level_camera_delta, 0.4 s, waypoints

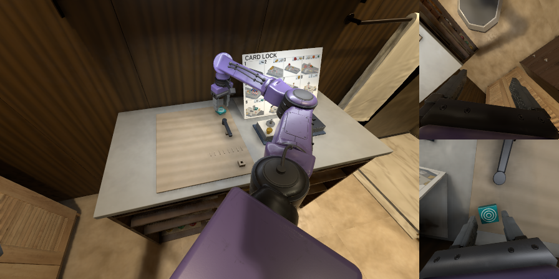R 58 492 651, 0 100 0, -82 0 -58, 54. L -400 320 -13, 0 100 0, -60 0 -80, 94. Base. Head -53 49. Camera 549, 0 76 65, 100 0 0

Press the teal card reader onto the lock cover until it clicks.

R501527501501500500500 L500500500 B500500500
